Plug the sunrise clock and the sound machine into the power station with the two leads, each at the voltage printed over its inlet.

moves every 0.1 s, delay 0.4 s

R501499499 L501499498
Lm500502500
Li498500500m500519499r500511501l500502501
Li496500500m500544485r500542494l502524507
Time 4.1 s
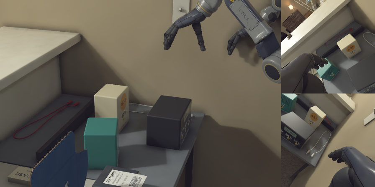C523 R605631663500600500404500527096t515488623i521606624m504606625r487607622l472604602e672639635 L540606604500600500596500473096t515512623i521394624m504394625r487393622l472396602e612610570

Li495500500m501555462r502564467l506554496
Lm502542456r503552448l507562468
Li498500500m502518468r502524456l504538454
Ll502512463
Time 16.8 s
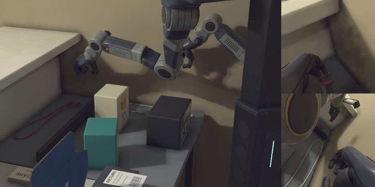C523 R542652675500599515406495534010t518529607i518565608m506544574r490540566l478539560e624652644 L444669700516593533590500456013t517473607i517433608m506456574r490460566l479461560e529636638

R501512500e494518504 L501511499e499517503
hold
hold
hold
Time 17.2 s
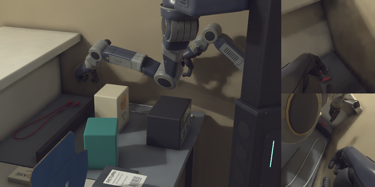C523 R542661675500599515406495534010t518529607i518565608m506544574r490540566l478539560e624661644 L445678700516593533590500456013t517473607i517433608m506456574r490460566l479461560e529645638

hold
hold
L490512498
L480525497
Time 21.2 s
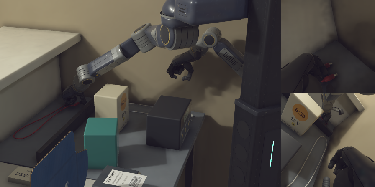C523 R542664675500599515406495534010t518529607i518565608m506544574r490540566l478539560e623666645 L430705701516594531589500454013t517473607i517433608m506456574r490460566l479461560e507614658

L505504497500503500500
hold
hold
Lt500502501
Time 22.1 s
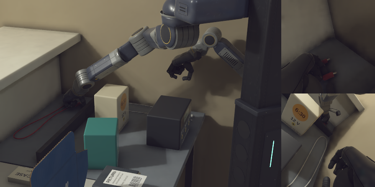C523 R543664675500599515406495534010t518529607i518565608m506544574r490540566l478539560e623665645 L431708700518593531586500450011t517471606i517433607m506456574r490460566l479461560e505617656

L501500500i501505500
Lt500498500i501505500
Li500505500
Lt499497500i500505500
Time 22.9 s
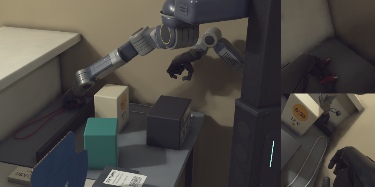C523 R542664675500599515406495534010t518529607i518565608m506544574r490540566l478539560e623665645 L431708700518593531586500450002t518467607i519442608m506456574r490460566l479461560e505617656

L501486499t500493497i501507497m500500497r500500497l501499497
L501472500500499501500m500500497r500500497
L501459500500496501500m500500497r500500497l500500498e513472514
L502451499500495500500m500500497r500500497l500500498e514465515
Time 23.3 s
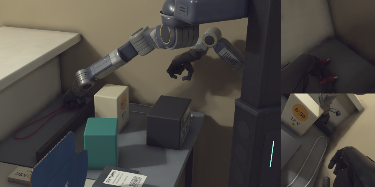C523 R542664675500599515406495534010t518529607i518565608m506544574r490540566l478539560e623665645 L431708700518593531586500450001t518466606i519444607m506456573r490460564l478461559e505617656

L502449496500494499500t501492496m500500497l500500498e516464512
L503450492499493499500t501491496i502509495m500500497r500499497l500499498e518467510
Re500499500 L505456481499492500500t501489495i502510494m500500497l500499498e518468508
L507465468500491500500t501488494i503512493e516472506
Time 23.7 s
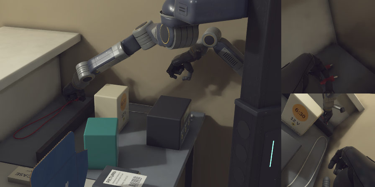C523 R542664675500599515406495534010t518529607i518565608m506544574r490540566l478539560e623665645 L431697700516594531588501452000t518466606i519444608m506456569r490460561l479460555e509610661

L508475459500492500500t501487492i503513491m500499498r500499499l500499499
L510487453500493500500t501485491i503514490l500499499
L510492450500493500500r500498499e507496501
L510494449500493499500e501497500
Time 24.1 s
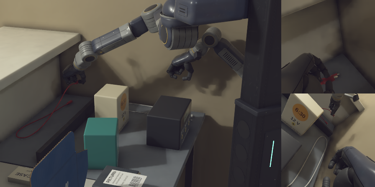C523 R542664675500599515406495534010t518529607i518565608m506544574r490540566l478539560e623666645 L432676696513594532593500462000t518465606i519444608m506456565r490460557l478459552e518595665

L510494450500494499500e499499500
L509494450500494500500e494499499
L509494449500493500500e492499499
L509494449500493499500t501487493i502512493r499499500e488502498
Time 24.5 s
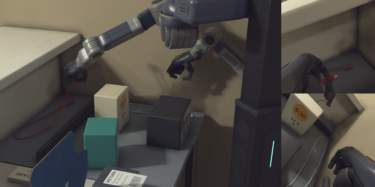C523 R543664675500599515406495534010t518529607i518565608m506544574r490540566l478539560e623666645 L435668676508594534597501474000t518465606i519444608m506455563r490458556l478458551e523589666

L512495450500493499500t501492496i501508496e488505498
L515494453500493500500t500494497i501507497m500500499r499499499e488504497
L520494458500494500500i501506497e491503498
L524495464499494500500e496503499
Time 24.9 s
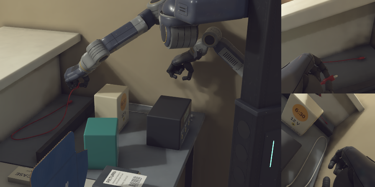C523 R542664675500599515406495534010t518529607i518565608m506544574r490540566l478539560e623665645 L439666654505593535599501484000t518465606i519444607m506455563r490458556l478458551e521589666

L522496473499495500500t501492496i502508496e498502500
L518497481500497500500t501493496i502507496
L510498490i501507496
hold
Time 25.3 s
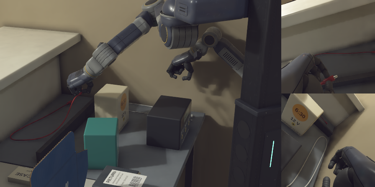C523 R542664675500599515406495534010t518529607i518565608m506544574r490540566l478539560e623666645 L446664633502593536600500494001t518465606i519444608m507455562r490457555l478458551e516590665

hold
hold
hold
L501499501 B500500501
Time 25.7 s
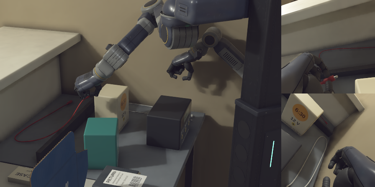C523 R543664675500599515406495534010t518529607i518565608m506544574r490540566l478539560e623666645 L453662625500594535600501500001t518465606i520444608m507455562r489457555l478458551e516592665

L501500503 B499500503
L501500504500501500500 B499500504
L501499505 B499500505
L501499507500501500500 B498500506
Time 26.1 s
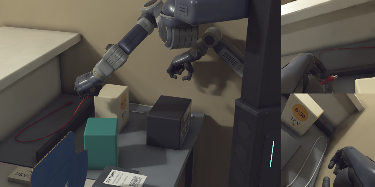C523 R542664675500599515406495534010t518529607i518565608m506544574r490540566l478539560e623666645 L453662625500594535600500500001t518465606i519444608m507455562r489457555l478458551e516592665

L502499509500502500500 B497500508
L502499510500502500500 B497500509
L501499511500502500500 B498500510
L501500513500502500500 B497500511
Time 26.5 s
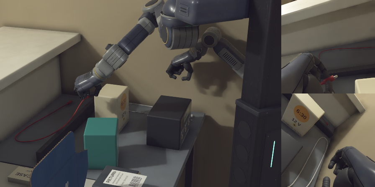C523 R542664674500599515406495533010t518529607i518565608m506544574r490540566l478539560e623666645 L452662625500594535600500500001t518465606i519444608m507455562r489457555l478458551e517591664

L501500515500503500500 B496500512
L502499516500503500500e512493502 B496499513
L502498516500503500500e512492502 B496499514
L502499518500503500500e513494502 B496500516
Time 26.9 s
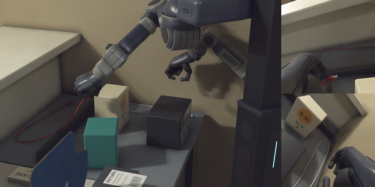C523 R540664672499599515405495530010t518529607i518565608m506544574r490540566l478539560e622666645 L453662625500594535600500500001t518465606i519444608m507455562r489457555l478458551e520590662

L502500520500503500500e513494501 B496500517
L502500520500503500500e515493502 B495500517
L502499521500504500500e514493502 B495500518
L502499522501504500500 B495500519
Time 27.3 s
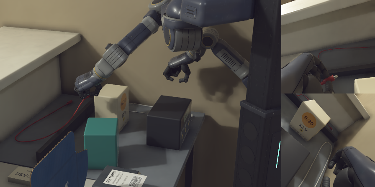C523 R538664668499599515404495526010t518529607i518565608m506544574r490540566l478539560e621666645 L453662625500594535600500499001t518465606i519444608m507455562r489457555l478458551e523588659

L502499523501504501500 B494499520
L502499525500504501500 B494499521
L503499526500504500500 B494500521
L502499526500505500500e512491501 B494500522
